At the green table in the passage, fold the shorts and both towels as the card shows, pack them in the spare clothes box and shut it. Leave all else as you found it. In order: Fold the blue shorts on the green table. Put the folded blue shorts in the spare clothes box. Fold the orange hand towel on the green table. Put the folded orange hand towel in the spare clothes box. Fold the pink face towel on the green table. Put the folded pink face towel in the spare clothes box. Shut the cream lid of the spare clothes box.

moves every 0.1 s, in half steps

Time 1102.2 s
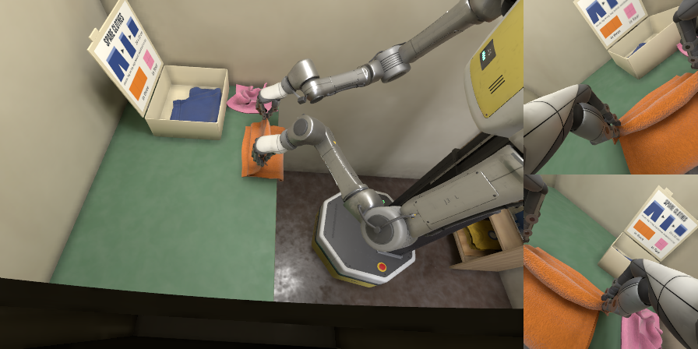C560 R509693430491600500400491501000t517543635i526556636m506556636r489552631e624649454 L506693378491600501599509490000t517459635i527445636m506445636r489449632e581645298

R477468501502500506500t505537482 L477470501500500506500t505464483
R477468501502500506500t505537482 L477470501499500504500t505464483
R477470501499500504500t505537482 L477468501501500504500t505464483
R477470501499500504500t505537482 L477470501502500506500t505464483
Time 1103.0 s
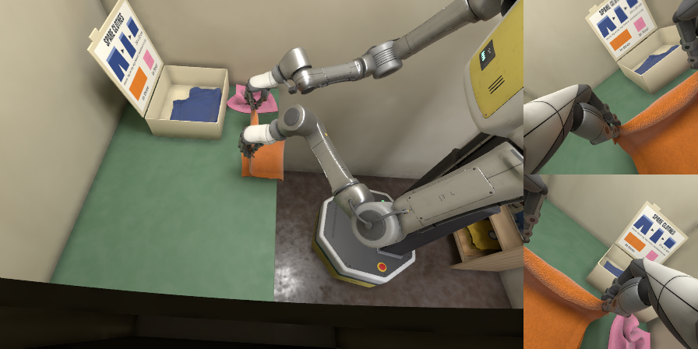C560 R497682431485599500401485501000t517543635i526556636m506556636r489552631e615645454 L495682379485599502598515490000t517459635i527445636m506445636r489449632e574641299

R477474501499500504500t505537482 L475474500501500504500t505464483
R477476501499500504500t505537482 L477476501499500504500t505464483
R477476501501500504500t505537482 L477478501499500504500t505464483e478484505
R475476501501500504500t505537482 L477478501t505464483
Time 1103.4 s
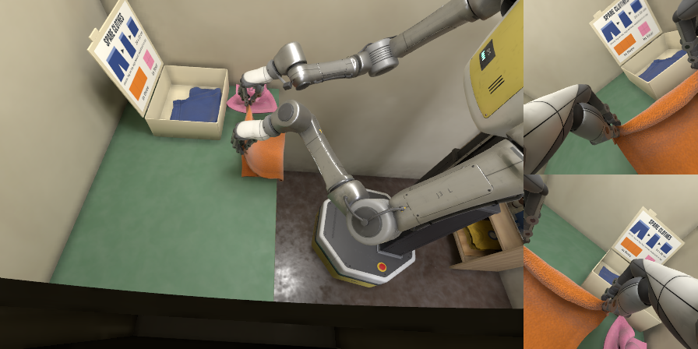C560 R491676431482598500402482501000t517543635i526556636m506556636r489552631e610642453 L488676379482598502598518490000t517459635i527445636m506445636r489449632e570638300

R477480501t505537482 L477478501501500502500t505464483
R479480500499500503500t505537482 L477480501501500504500t505464483
R480480502499500504500t505537482 L479480500t505464483
R482482502t505537482 L481482500t505464483
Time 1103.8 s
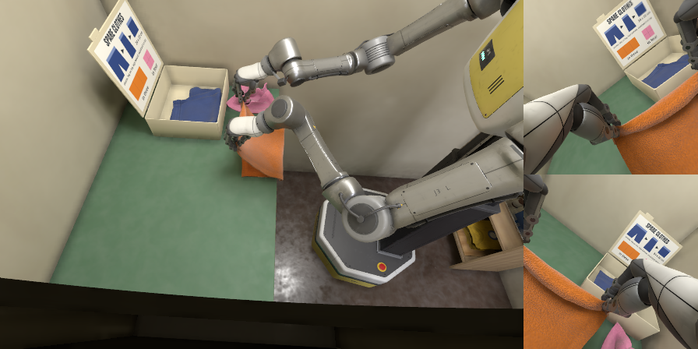C560 R486672431480598500402480501000t517543635i526556636m506556636r489552631e606640453 L483672379480598502598520490000t517459635i527445636m506445636r489449632e567636301

R484484501t505537482e476484503 L484484501501500502500t505464483
R490490501t505537482 L490490501t505464483
Rt505537482 Lt505464483
Rt505537482 Lt505464483
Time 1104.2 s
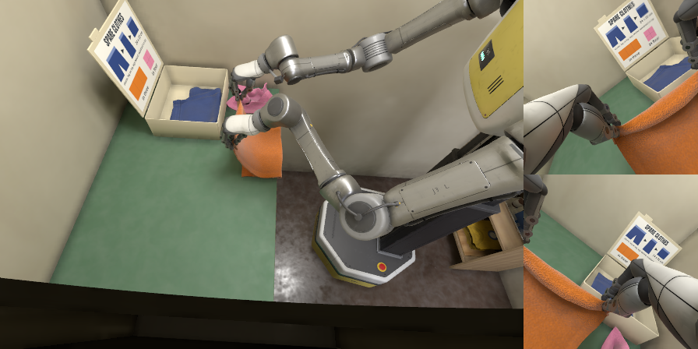C560 R483671431480598500402480501000t517543635i526556636m506556636r489552631e603638454 L481671379480598502597521491000t517459635i527445636m506445636r489449632e565635301

R504498499t505537482 Lt505464483
Rt505537482 Lt505464483
Rt505537482 Lt505464483
Rt505537482 Lt505464483
Rt505537482 L503498501t505464483
Rt505537482 L503498501t505464483
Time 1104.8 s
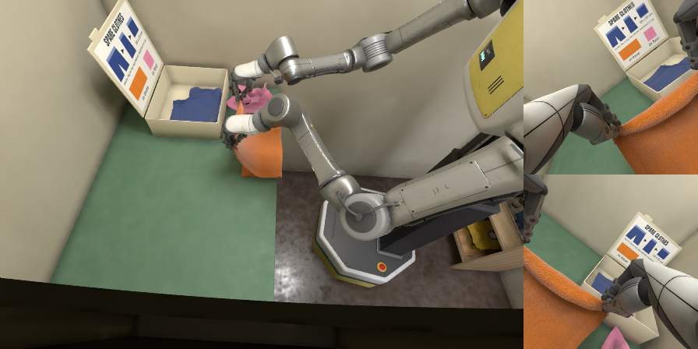C560 R483671431479598500402479501000t517543635i526556636m506556636r489552631e603638453 L481671379480598502597521491000t517459635i527445636m506445636r489449632e565635301

Rt505537482 Lt505464483
Rt505537482 Lt505464483
Rt505537482 Lt505464483
R498502501t505537482 L497504499t505464483
R492512502t505537482 L491512499499500498500t505464483
R490518503501500497500t505537482 L489518499t505464483
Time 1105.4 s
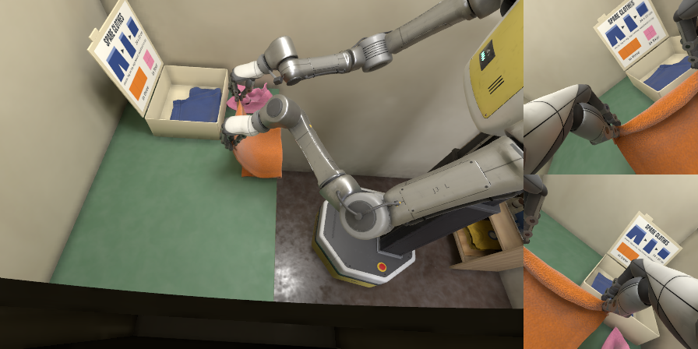C560 R482672432479598500402479501000t517543635i526556636m506556636r489552631e603638453 L480672379480598502598520491000t517459635i527445636m506445636r489449632e565635302

R490522503t505537482 L489520499499500498500t505464483
R492522502499500498500t505537482 L493522498499500498500t505464483
R496518501499500498500t505537482 L497520499499500498500t505464483
R500516500499500496500t505537482 L501518497501500496500t505464483
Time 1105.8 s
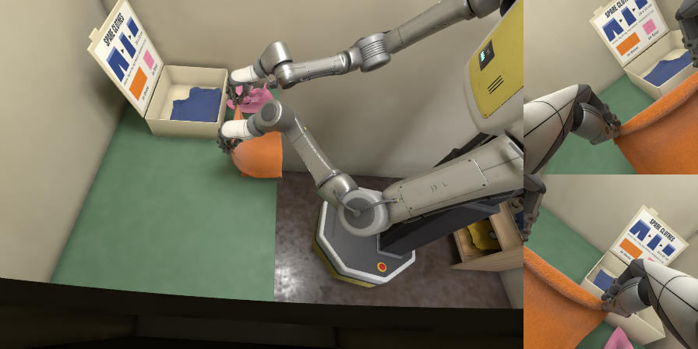C560 R480677432482598500402482501000t517543635i526556636m506556636r489552631e601637451 L478678379482598502598518490000t517459635i527445636m506445636r489449632e565635304

R504516501501502496500t505537482e489490504 L505516496501500496500t505464483
R513516502500502494500t505537482e494490508 L511516496500498494500t505464483
R524514503500502492500t505537482e502498506 L522514497500498492500t505464483
R530514501500502492500t505537482 L529512497500498492500t505464483
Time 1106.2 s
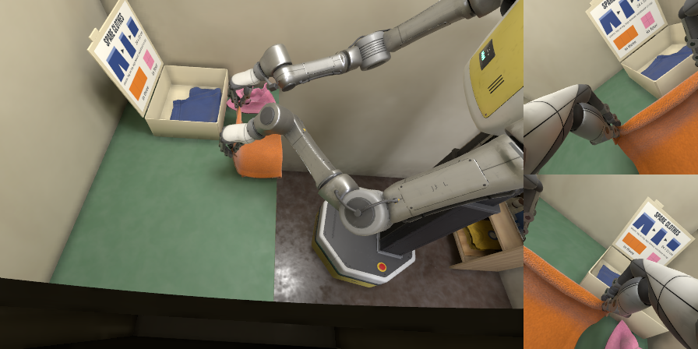C560 R482681432486599500401486502000t517543635i526556636m506556636r489552631e601636453 L479681378486599502599514491000t517459635i527445636m506445636r489449632e566635304

R532514501500502492500t505537482 L532514496498498492500t505464483e501502497
R531514499499500490500t505537482 L530514497497498490500t505464483e500502500
R529516499501500489500t505537482 L527514498499500490500t505464483e503504503
R527516500501500489500t505537482 L527516500499500490500t505464483e506504505
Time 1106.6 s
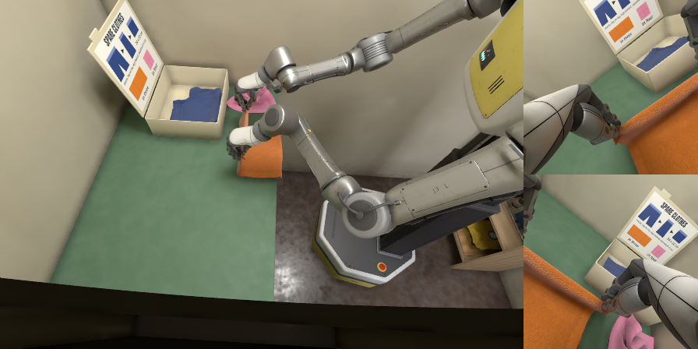C560 R489685432494600500400494503000t517543635i526556636m506556636r489552631e603638454 L487685378494600501600506492000t517459635i527445636m506445636r489449632e567637303

R527514500499500490500t505537482 L527516498499498490500t505464483
R527514498500500492500t505537482 L527516498499498490500t505464483
R525514499500500492500t505537482 L527514498500500492500t505464483
R525514499500500492500t505537482 L524514497500500492500t505464483
